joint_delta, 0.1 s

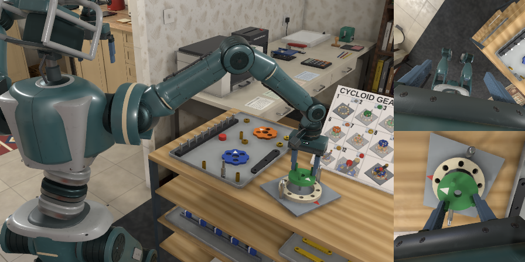R joints -20 128 -60 77 -6 49 131, 204 -707 89, -1 0 -100, 34 94 0, 57. L joints 137 19 -96 93 -45 97 -106, 351 27 372, 0 0 -100, 0 -100 0, 110. Torso joints 357. Base. Camera -868 -571 780, 86 17 -47, 19 -98 -1

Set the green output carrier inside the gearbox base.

R497496503501498494499490 B500500500
